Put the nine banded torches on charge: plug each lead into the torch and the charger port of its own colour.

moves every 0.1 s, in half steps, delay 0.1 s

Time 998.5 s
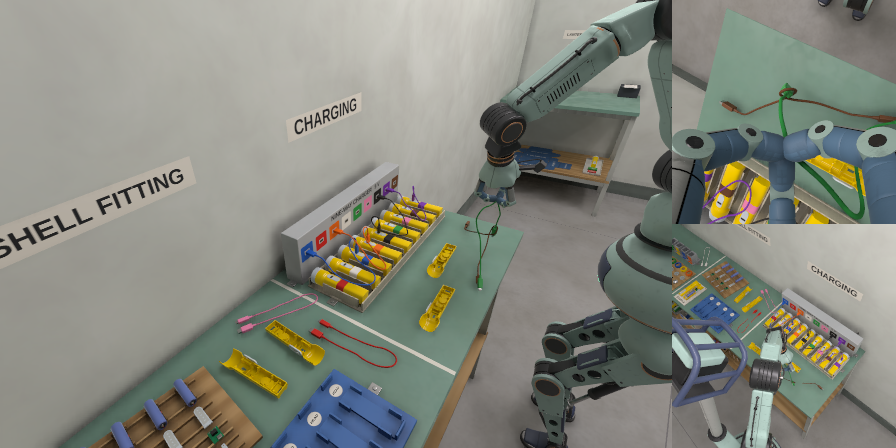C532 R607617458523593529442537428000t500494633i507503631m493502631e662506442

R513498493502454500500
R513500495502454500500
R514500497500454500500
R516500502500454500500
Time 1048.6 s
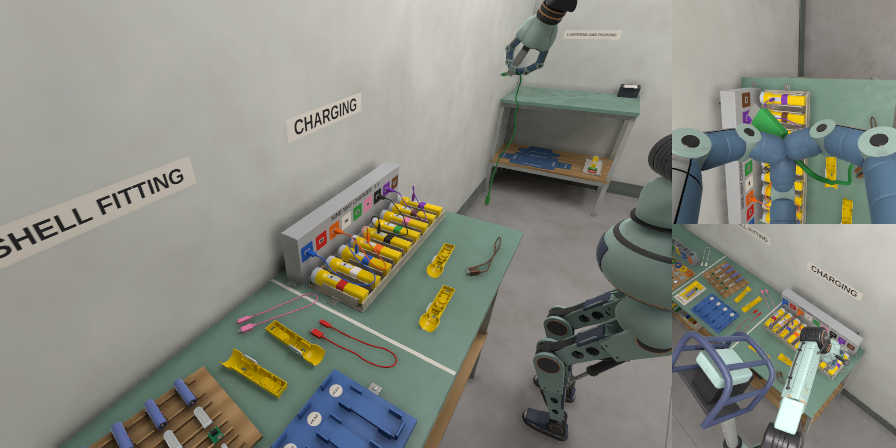C532 R620544507483588543532547418000t500494631i508504632m492504632e715495460

R494504497500492500500
R488506495498488500500
R485510491498484500500
R481514488498478500500
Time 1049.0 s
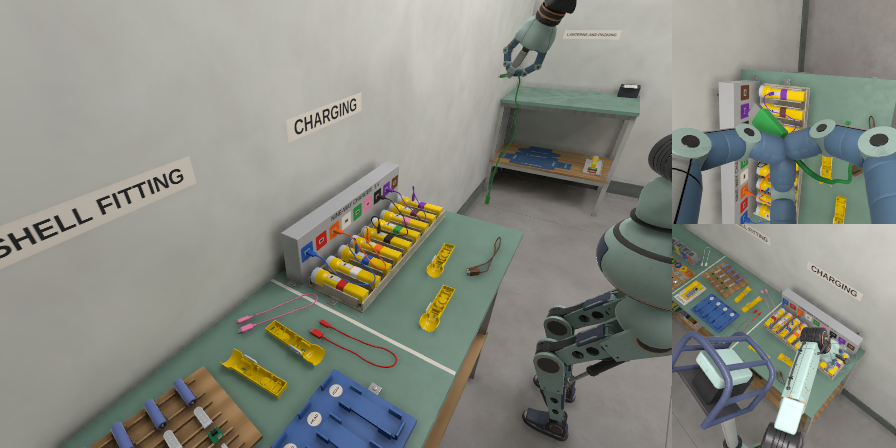C532 R618545506480589541538546420000t500494631i508504632m492504632e715495460

R475514488498472498500
R473516485498468498500
R471518485498468500500
R471518485498468500500
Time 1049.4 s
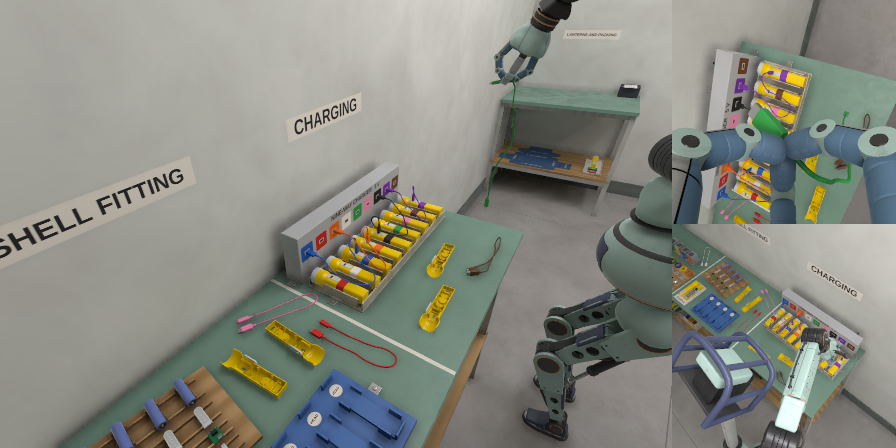C532 R612549502472590534558544431000t500494631i508504632m492504632e714495461

R473518483496466498500
R473518483496468498500
R475518486498470498500
R479514488500474498500
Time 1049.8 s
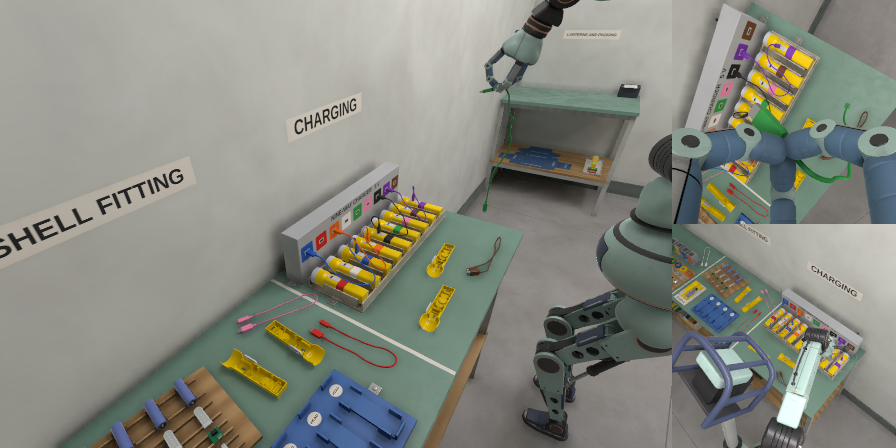C532 R606553499467591526572542444000t500494631i508504632m492504632e711496461

R485510491498480500500
R489508493498486500500
R492506495500492500500
R496502498500496500500
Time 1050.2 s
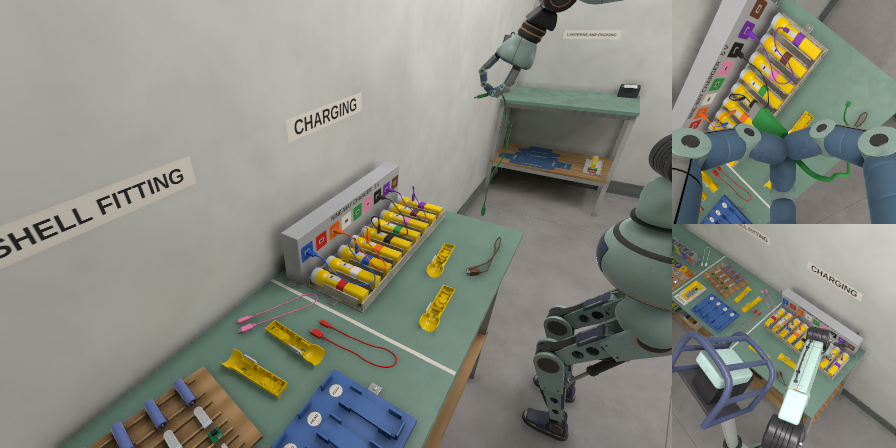C532 R603555497464591520579541455000t500494631i508504632m492504632e709496461

hold
R500500500
hold
hold
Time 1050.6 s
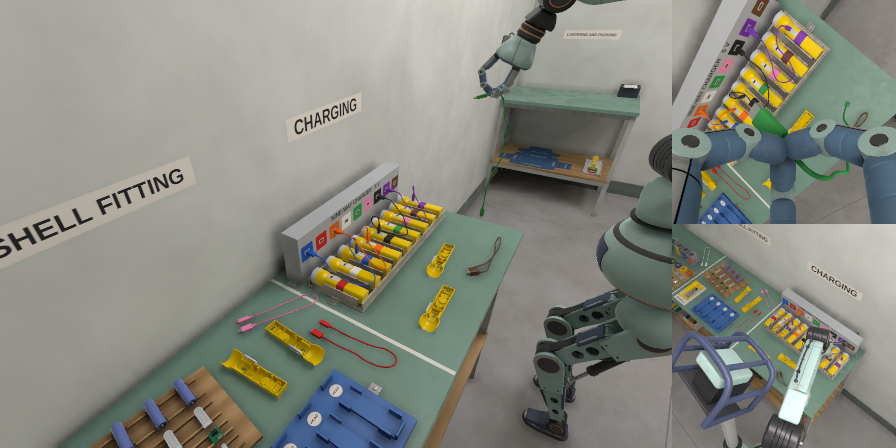C532 R602555497464591520580541456000t500494631i508504632m492504632e709496462

hold
hold
hold
hold
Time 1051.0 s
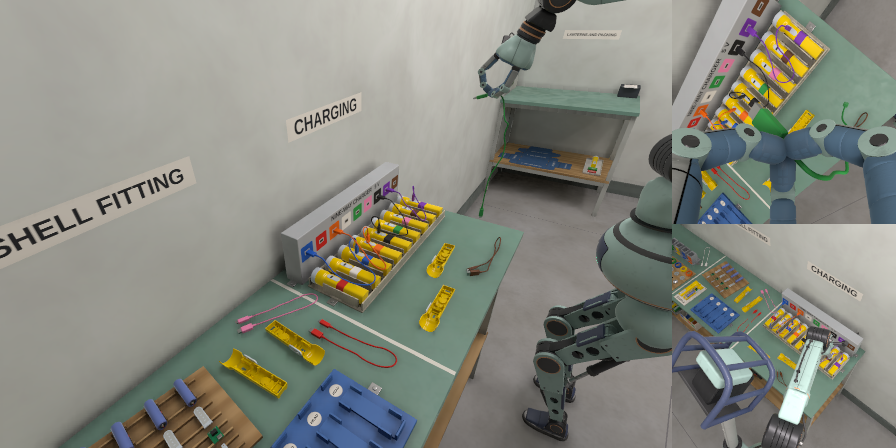C532 R603555497464591520580541456000t500494631i508504632m492504632e709496462

hold
hold
hold
hold
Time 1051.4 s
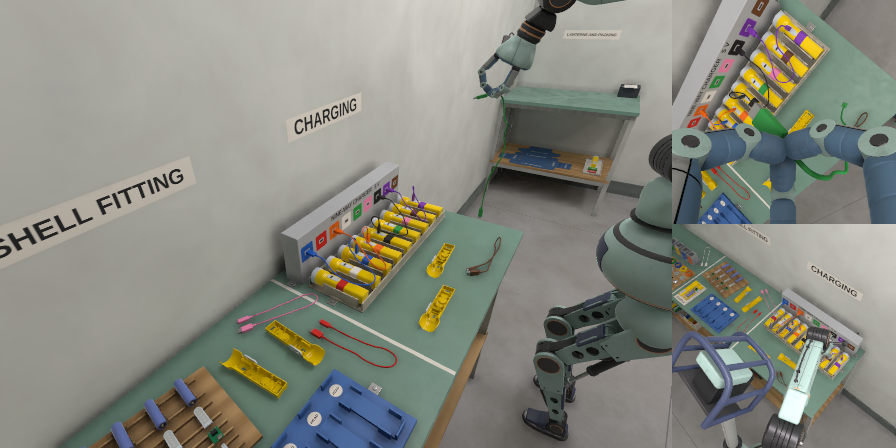C532 R603555497464591520580541456000t500494631i508504632m492504632e709496462

hold
hold
hold
hold
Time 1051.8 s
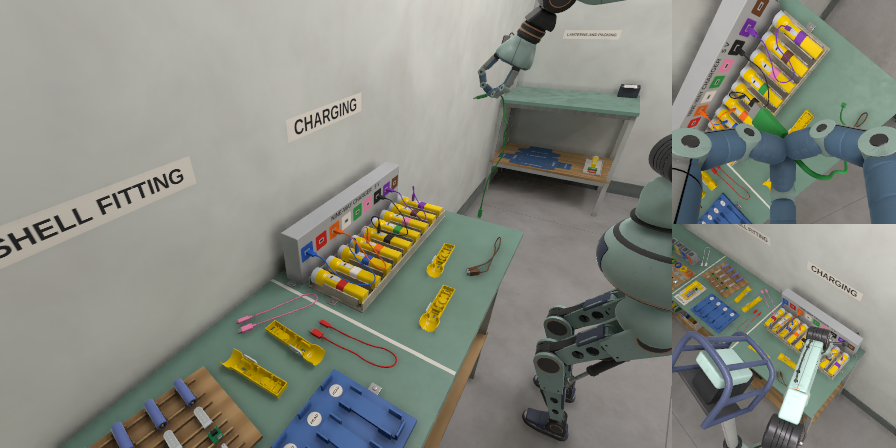C532 R603555497464591520580541456000t500494631i508504632m492504632e709496462

hold
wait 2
R500504502
R500506504
R502508504
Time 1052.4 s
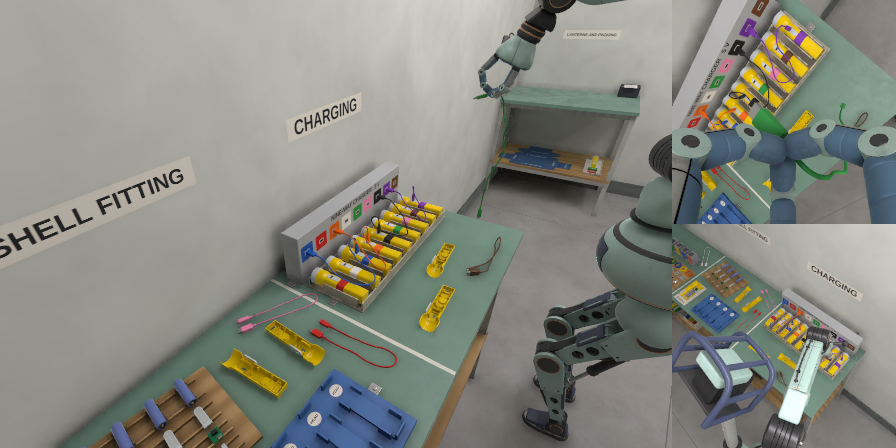C532 R603556497464591520580541456000t500494631i508504632m492504632e709496462

R500514504
R495532506
R491556505
R484578504502502500500
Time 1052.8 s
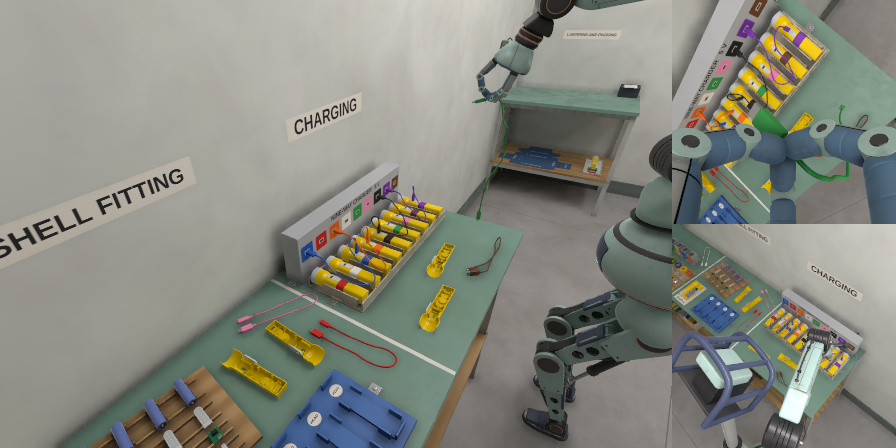C532 R602561498464591520580541455000t500494631i508504632m492504632e707496462

R476594504502502502500
R460598496502502502500
R443594491504502502500
R425586483504502502500
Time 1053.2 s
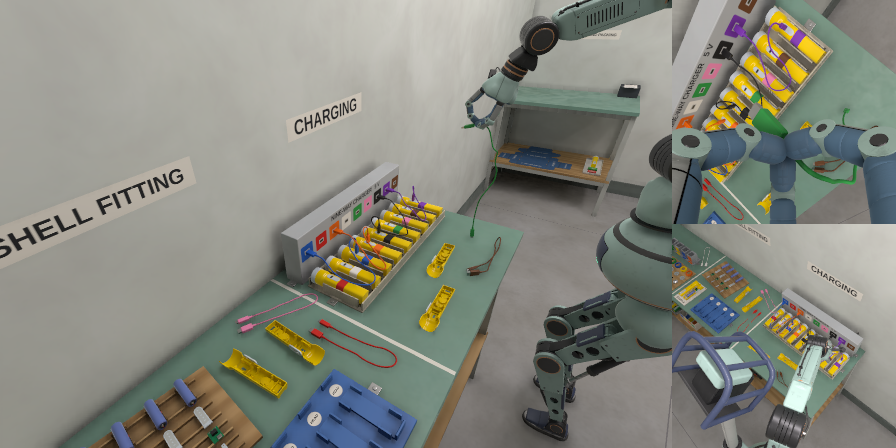C532 R597579498464591521579542455000t500494631i508504632m492504632e700497464

R418574480504504504500
R416568476504504504500
R414566474504504504500
R414564474504504504500
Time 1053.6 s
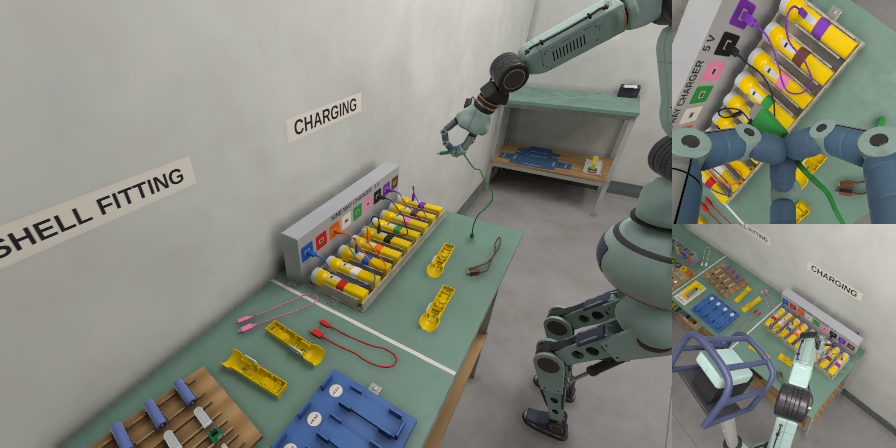C532 R579596494463590525577544454000t500494631i508504632m492504632e680503467

R414562476504502504500
R414562476504502504500
R414562476504504504500
R414560476
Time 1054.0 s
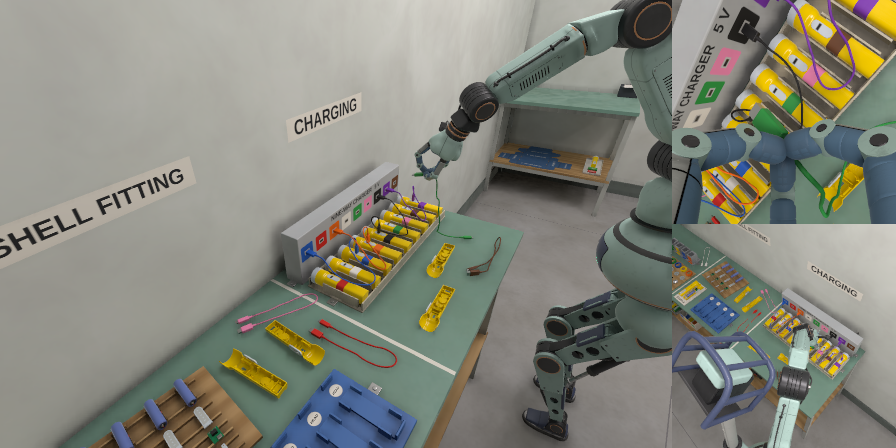C532 R560611489462588528575547454000t500494631i508504632m492504632e660515466

R414562476502502504500
R417566482503502506500
R423566491505502509500
R440560502511502515500
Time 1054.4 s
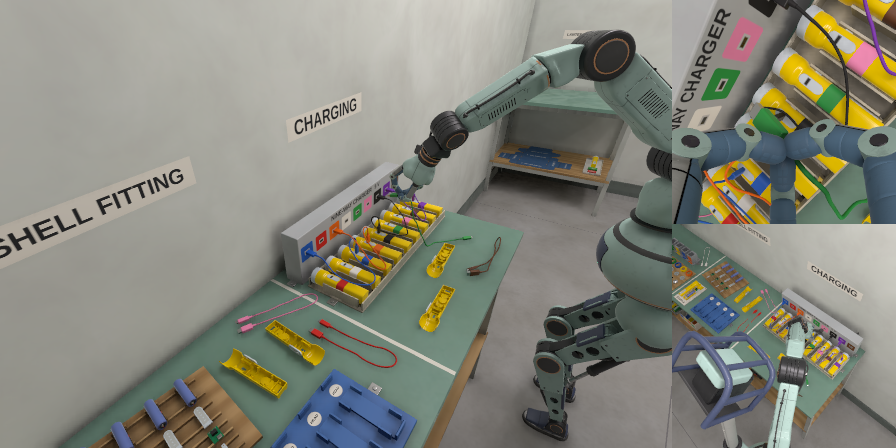C532 R542625484461587531573549453000t500494631i508504632m492504632e643531463

R461550512514500521500
R475538514512500521500
R483528512508500517500
R487522511507500511500t500505497i490496493m510495493
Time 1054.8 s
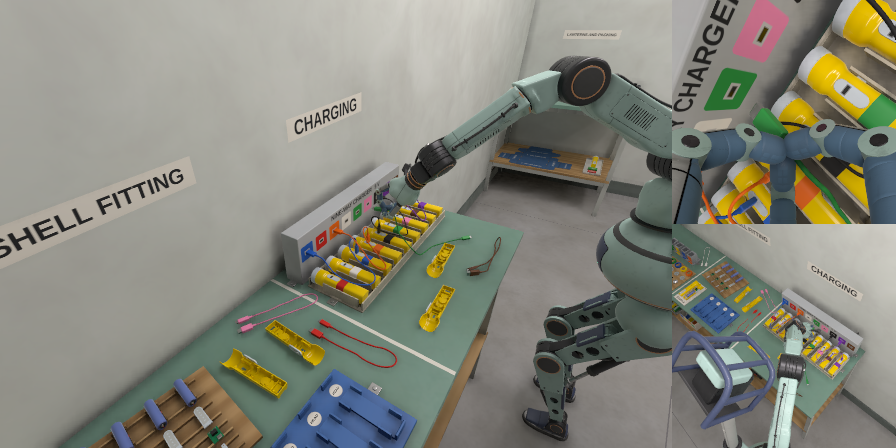C532 R531638485450578538565563457000t500494631i508504632m492504632e635542462

R489516509505500507500
hold
hold
hold
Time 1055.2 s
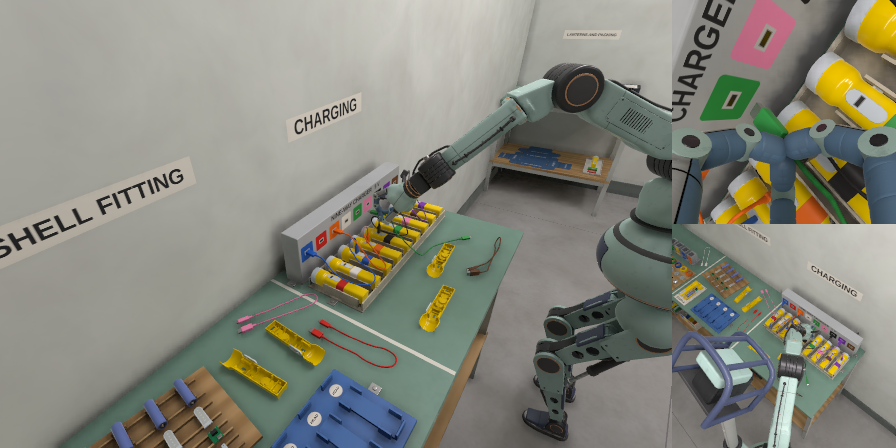C532 R529641487447574540562567459000t500494631i508504632m492504633e634545462

R500500500
hold
hold
R492500501502498502500
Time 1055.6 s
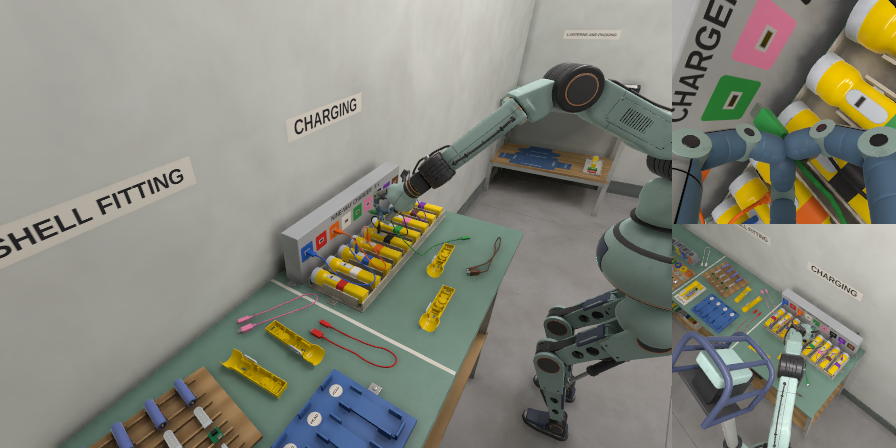C532 R529641487447574540562567459000t500494631i508504632m492504633e634544462

R484502502
R480502504502498502500
R482502502504498502500
R482502502504498504500
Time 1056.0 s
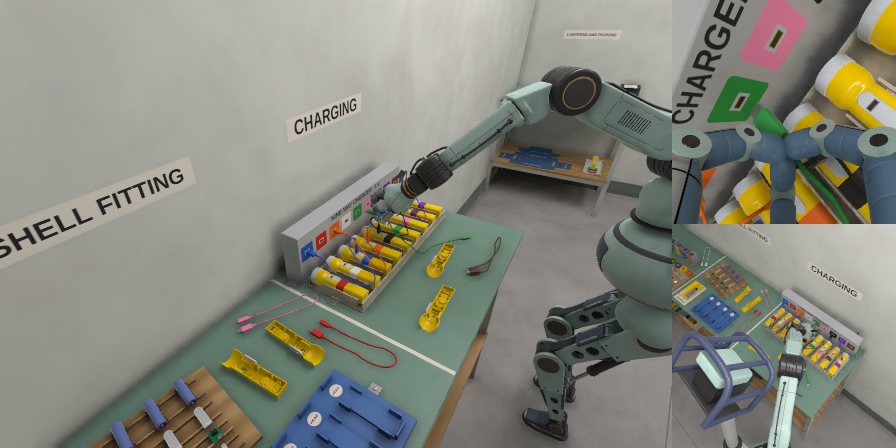C532 R526641487445573541562568461000t500494631i508504632m492504633e633547462

R482504502
R486504503502498502500
R490502503
R492504501
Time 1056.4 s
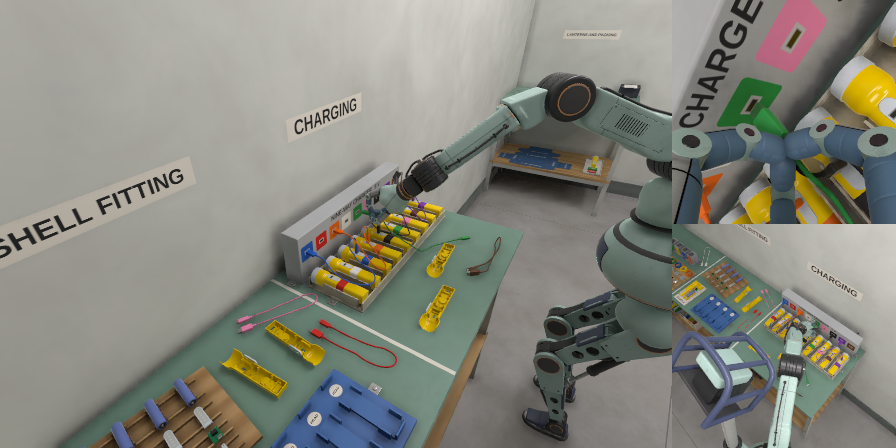C532 R523641488443571541561570463000t500494631i508504632m492504633e631550462

R492506501
R492508501
R492506501
R492502503
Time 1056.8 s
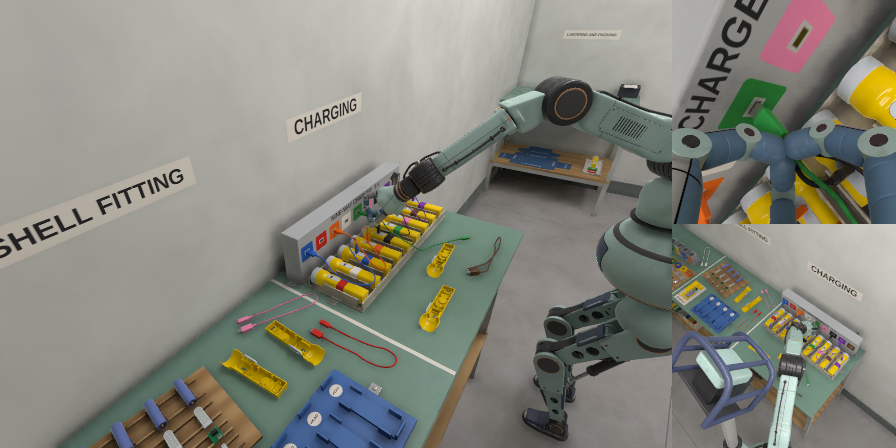C532 R521643488443571541561570463000t500494631i508504632m492504633e630552462

R491500507
R489498511t500506496i489494491m512494491
R487498511i487493490m513493490
Rt500507495i486492489m514492489
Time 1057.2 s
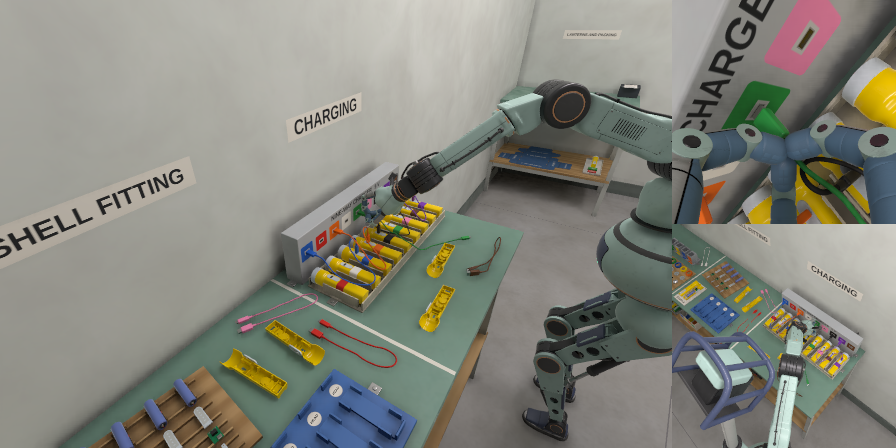C532 R519643489443571541561570463000t500494631i508504632m492505633e630554462

hold
R495500506
hold
hold
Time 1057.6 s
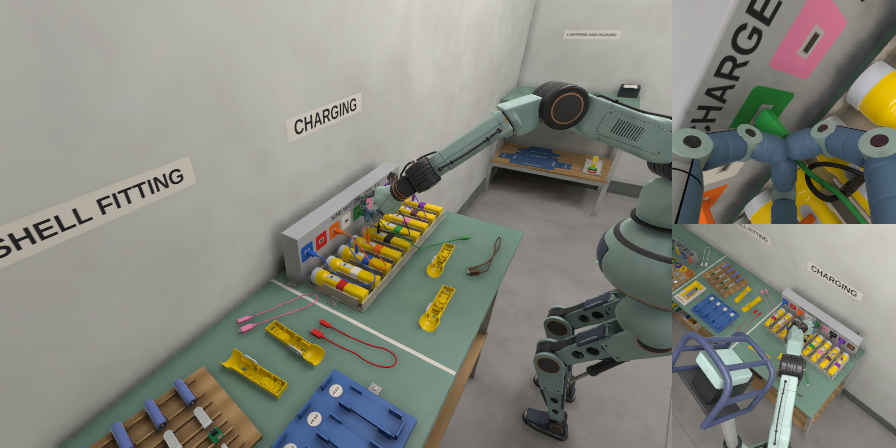C532 R519643490443571541561570464000t500494631i508505632m492505633e629555463

R493500505
R493500507
R498500504
R502500500
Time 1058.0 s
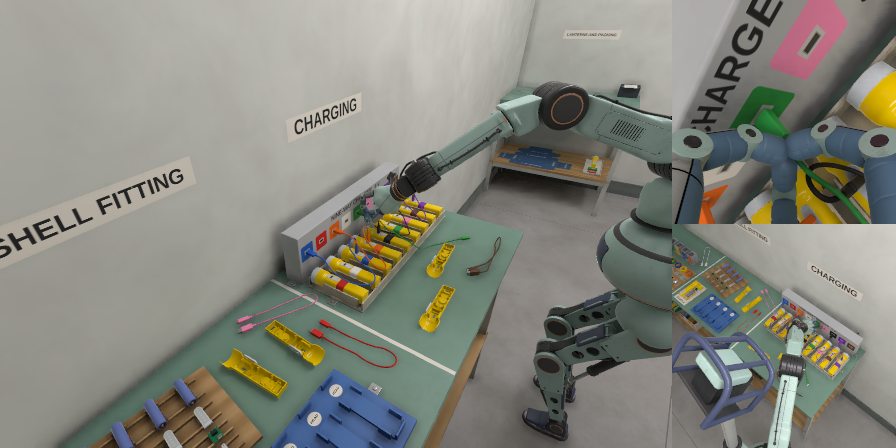C532 R518643490443571541561570463000t500495631i508505632m492505633e629555463

R502500500
R502500500
hold
Rt500505497i490495492m511494492
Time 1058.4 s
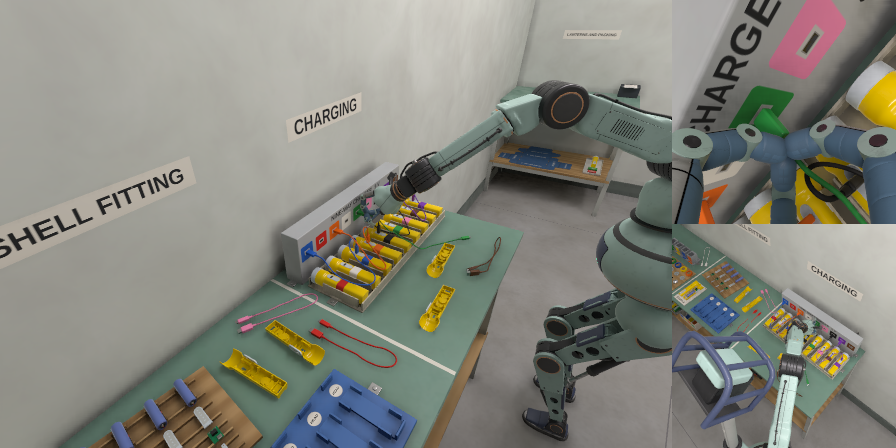C532 R519643490443571541561570463000t500494631i508504633m492504633e630554463

hold
Rt500501498i494497494m507497494
Rt500494500i501501498m499501498
Rt500490502i506504500m494504500
Rt500491502i507505501m493505501
Rm494504501
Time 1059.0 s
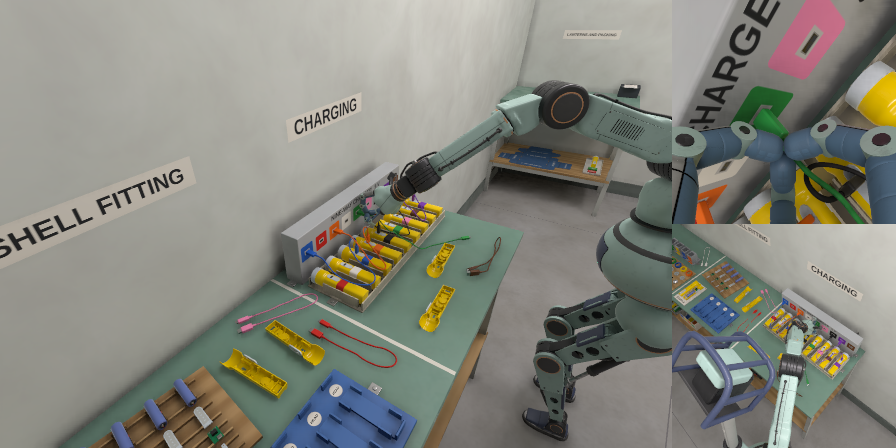C532 R519643490443571541561570463006t500489632i510505631m491505632e630554463

Ri502502500m497502500
Rt500499500
R502496498
R515482489
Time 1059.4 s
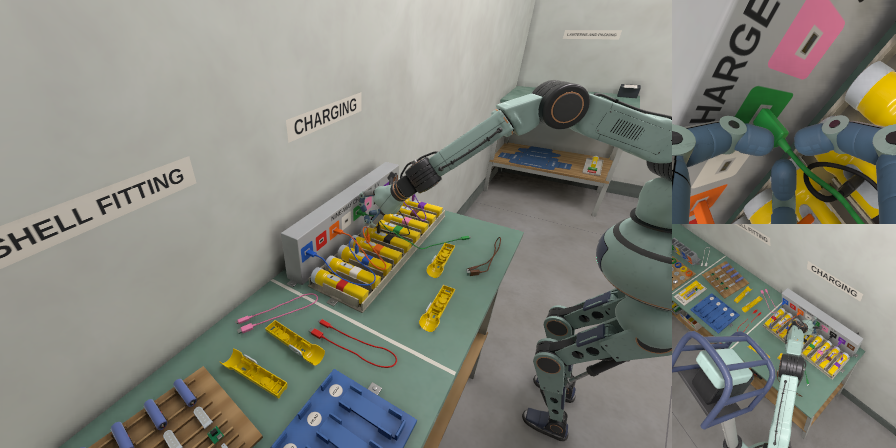C532 R519643490443571541561570463018t500483633i515508632m485509633e630554463

R528464479500502498500
R543444468497508494500
R556436463491516489500
R568442466488522483500
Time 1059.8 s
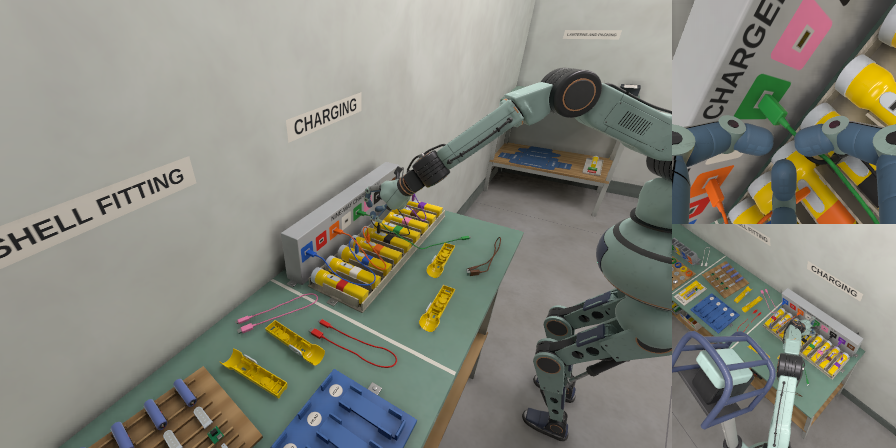C532 R525635485445572542561569461018t500483633i514509632m485509633e634545460

R579454475482528478500
R578478487476538474500
R570498499471544471500
R566512506466550473500
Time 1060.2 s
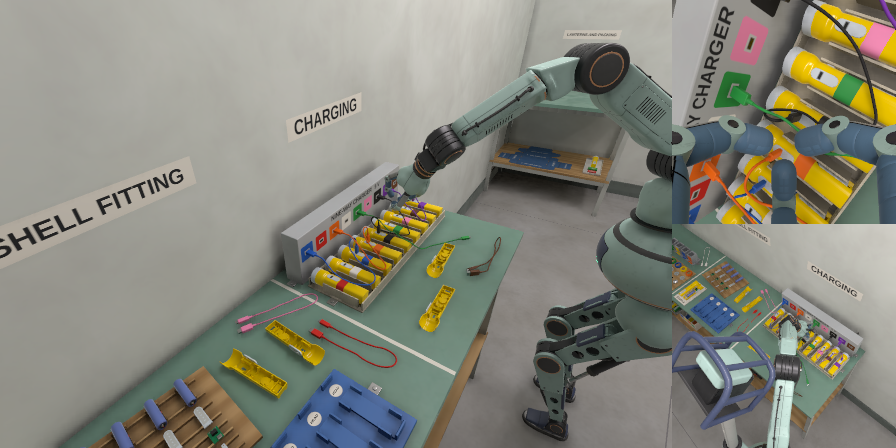C532 R541626480465584542559554441018t500483633i514509632m485509633e640534458

R564516508468554479500
R561516510473558487500
R559514510477560492500
R560514508480562496500
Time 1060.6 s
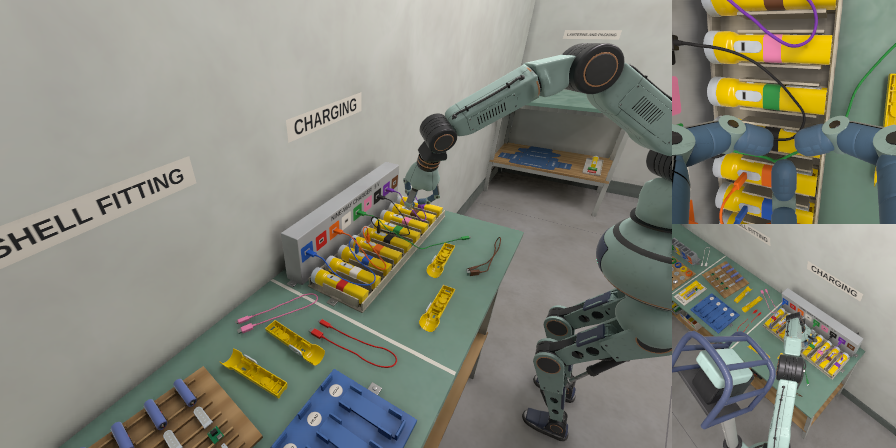C532 R556629481492595529536530411018t500483633i514509632m485509633e641534462

R560514508486564499500
R558514508494562499500
R558516506500564500500
R558518504504562500500
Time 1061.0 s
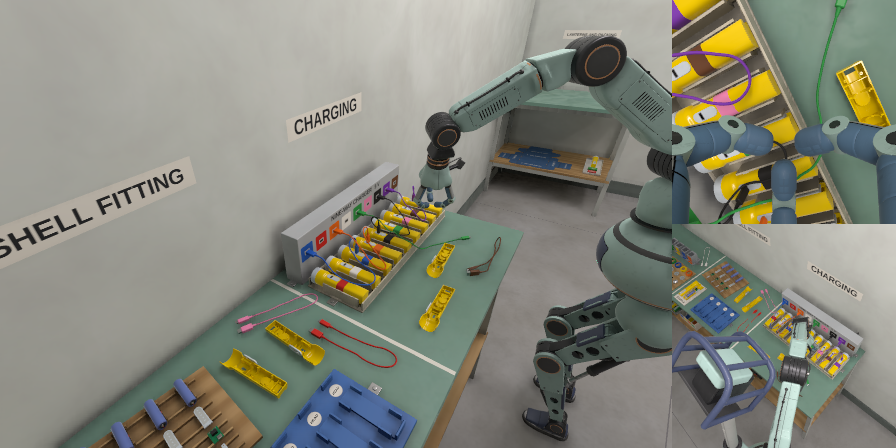C532 R570632482505598520490520403018t500483633i514509632m485509633e644531466

R556520505508562499500
R554524505515562493500
R552530503517560488500
R546540500520558484500
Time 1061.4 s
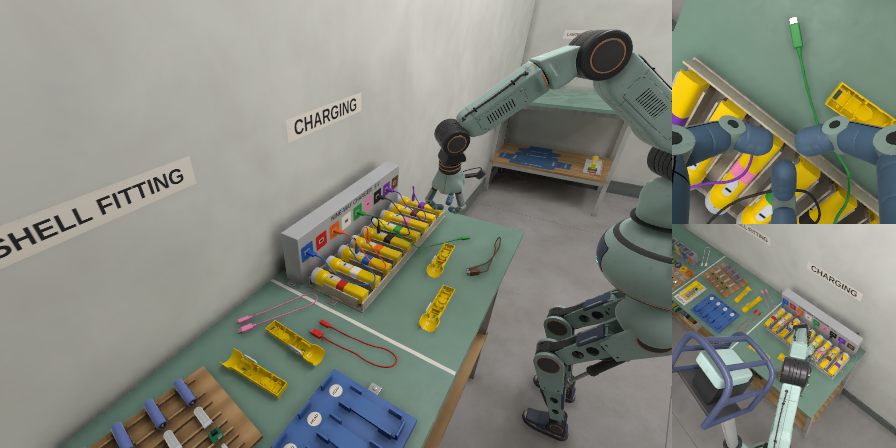C532 R582636484516596521447527419018t500483633i514509632m485509633e645529466

R538548502522554478500
R530556501521548474500
R520560498519538474500
R514560499512522481500
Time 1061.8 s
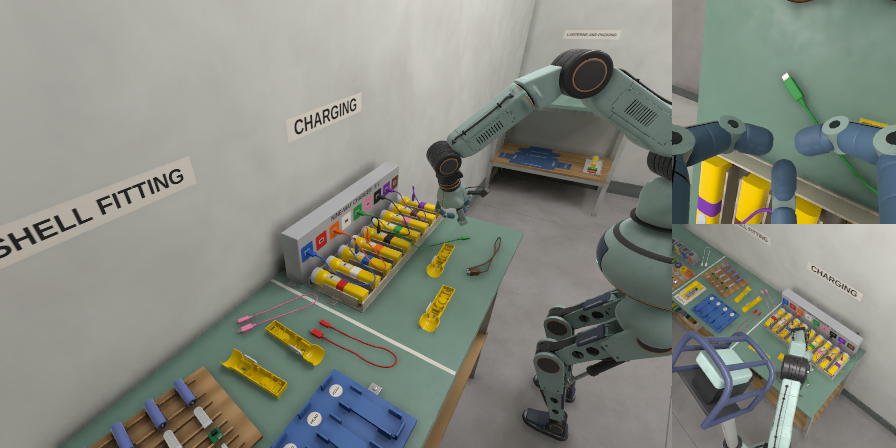C532 R593648484543587525425550456018t500483633i514509632m485509633e634545466

R512558501505508492500
R508544503
R504530502
R500516500
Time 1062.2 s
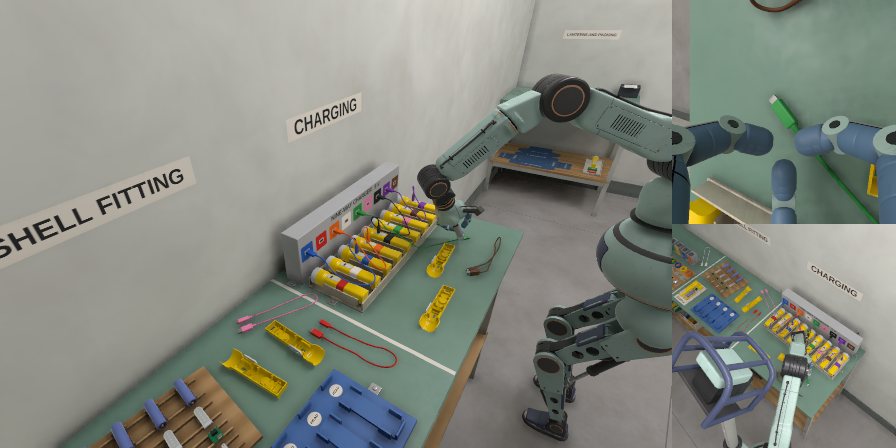C532 R595659484550583525426556463018t500483633i514509632m485509633e631552466

hold
hold
hold
R505508507500502500500
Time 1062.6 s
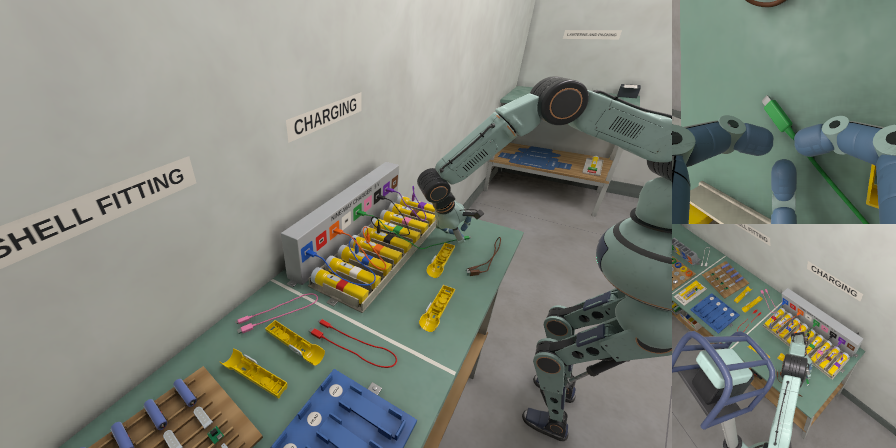C532 R595660484550583525426556463018t500483633i514509632m485509633e631553466

R509516513
R509522513500502502500
R509526509
R508524505
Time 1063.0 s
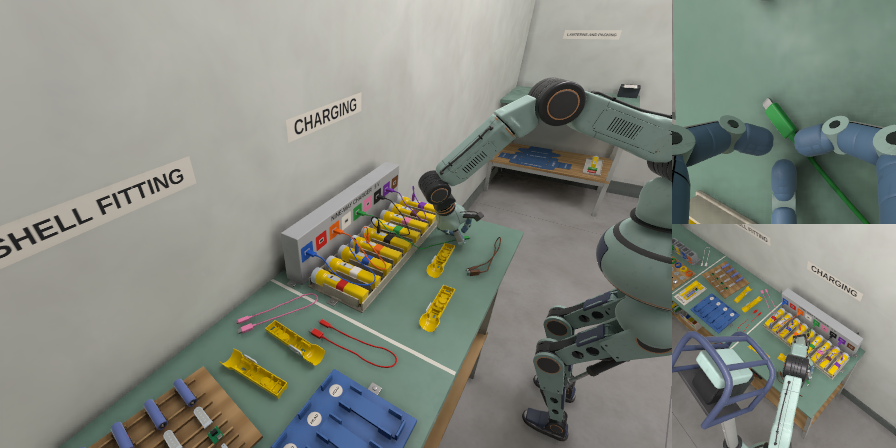C532 R597664486550583524425555464018t500483633i514509632m485509633e630553467

R502518502
R500510500
Ri500502501
Ri500503502m500502501
R502508500500500498500
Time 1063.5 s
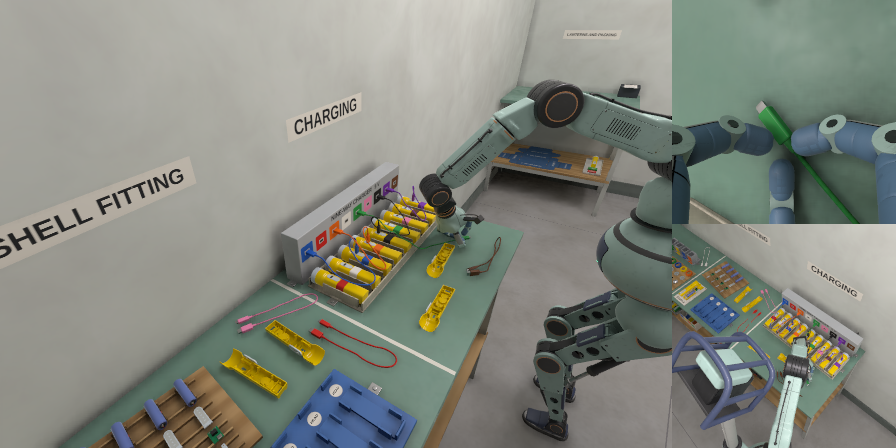C532 R597666486549584524424554464017t500483633i514506632m485507632e630555468

Rt500505500i496501502m504500501
Ri496500501
Rt500505500i495500501m505500501
Rt500505500i495499500m505499500
Rt500505500i495499500m505499500
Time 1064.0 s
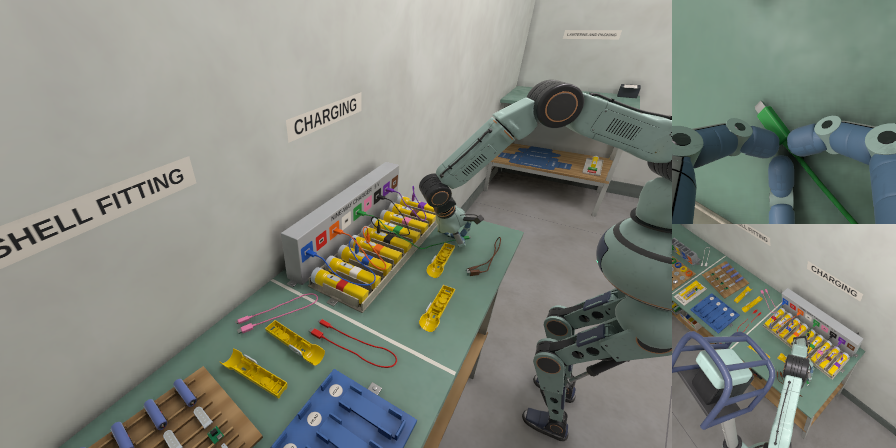C532 R597666486549584524424554464008t500488633i511504632m488505633e630555468

Rt500502500i495499500m505499500
Rt500500499i498501499m502501499
Rt500503498i494499496m505499496
Rt500504498i493498496m506498496
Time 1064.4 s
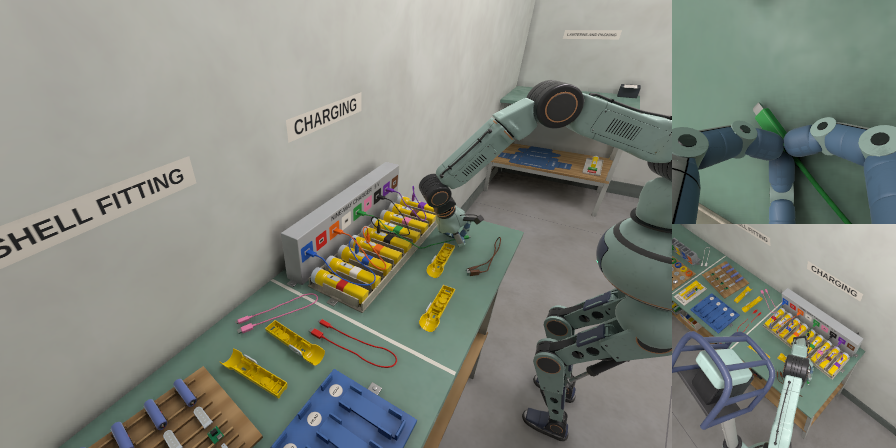C532 R597666486549584524425555464004t500490632i510503633m490504633e630555468

Rt500505498i493498496m507498496
Ri492498496
Rt500504498i492498495m508498495
hold
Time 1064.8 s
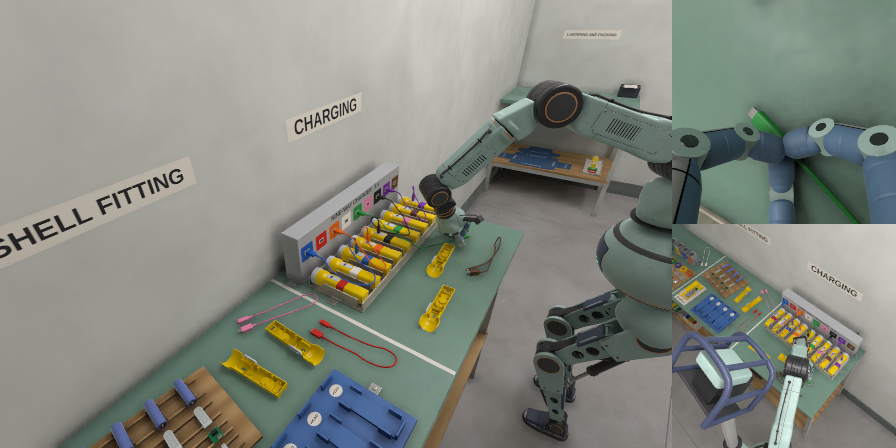C532 R597666486549584524425555464001t500493631i509503632m491503633e630555468

R504504502t500504498i491497494m509497494
R504500502t500505497i490497493m510496493
R502494500i489496493
R500486500t500506497i489495492m511495492
R500478500t500506496i488495491m512495491
